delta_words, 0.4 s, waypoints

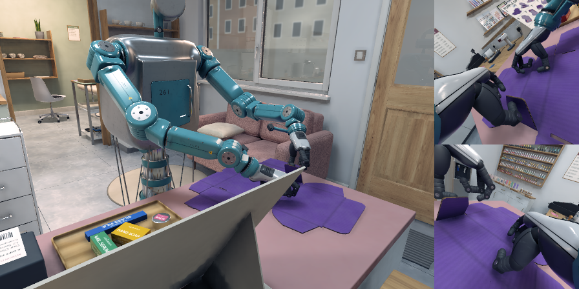R 209 417 774, 37 90 24, 86 -23 -46, 24, tips 18 20 106, 17 74 108, 6 43 74. L 281 371 870, -4 97 -24, -17 23 96, 22, tips 22 -22 105, 17 -74 108, 6 -44 74. Base. Camera 1223, 1 31 95, 100 -2 0

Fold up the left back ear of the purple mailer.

R left 1 down 13 away 1 ccw 1 tipright 1 open 1t497501502i500500500m500500500 L left 17 down 22 near 28 tipnear 5 ccw 15 tipleft 10 open 3t495503502i500500500m500500500 B500500500
